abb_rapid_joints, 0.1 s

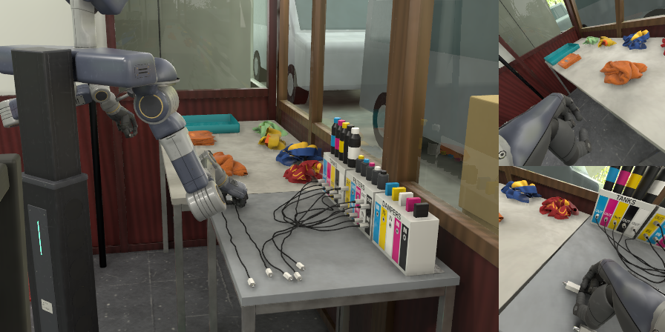R joints 64 26 -100 96 -11 -67 96, 502 -161 -4, 26 27 -93, 73 -69 0, 0, tips 18 35 106, 19 57 108, 6 44 74, -10 40 66, -21 39 60. L joints 79 69 -88 123 44 -75 72, 451 267 195, 11 -23 -97, -91 -42 0, 7, tips 18 -31 106, 18 -63 108, 7 -44 74, -10 -40 66, -21 -40 59. Torso joints 607. Base. Camera -1058 -1282 692, 80 54 -28, 56 -83 0
T_ROB_R: MoveAbsJ [63.7,26.1,-99.7,95.7,-10.8,-67.5,95.6], vmax, fine, tool0;
T_ROB_R: g_MoveTo 0.0;
T_ROB_R: Set_thumb [18.1,35.5,106.3];
T_ROB_R: Set_index [18.7,57.3,108.0];
T_ROB_R: Set_middle [6.5,43.6,74.3];
T_ROB_R: Set_ring [-9.7,40.4,66.1];
T_ROB_R: Set_little [-21.2,38.9,59.7];
T_ROB_L: MoveAbsJ [79.2,69.3,-88.3,123.3,43.9,-75.4,72.2], vmax, fine, tool0;
T_ROB_L: g_MoveTo 7.2;
T_ROB_L: Set_thumb [17.7,-31.3,106.1];
T_ROB_L: Set_index [17.8,-63.3,107.7];
T_ROB_L: Set_middle [6.7,-43.8,74.0];
T_ROB_L: Set_ring [-10.2,-40.0,66.1];
T_ROB_L: Set_little [-21.0,-39.5,59.1];
Set_torso [607.0];
Set_base [0.0,0.0,0.0];

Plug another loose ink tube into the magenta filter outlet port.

T_ROB_R: MoveAbsJ [63.7,26.2,-99.7,95.6,-10.7,-67.4,95.5], vmax, fine, tool0;
T_ROB_R: g_MoveTo 0.6;
T_ROB_R: Set_thumb [19.1,47.5,99.3];
T_ROB_R: Set_index [20.7,44.3,100.1];
T_ROB_R: Set_middle [6.5,43.6,71.3];
T_ROB_R: Set_ring [-9.7,40.4,63.1];
T_ROB_R: Set_little [-21.2,38.9,57.7];
T_ROB_L: MoveAbsJ [79.1,69.2,-88.3,123.2,43.9,-75.4,72.2], vmax, fine, tool0;
T_ROB_L: g_MoveTo 6.9;
T_ROB_L: Set_thumb [17.6,-30.8,106.0];
T_ROB_L: Set_index [18.2,-63.5,108.3];
T_ROB_L: Set_middle [6.6,-43.5,73.2];
T_ROB_L: Set_ring [-10.2,-40.0,66.0];
T_ROB_L: Set_little [-21.5,-39.6,58.6];
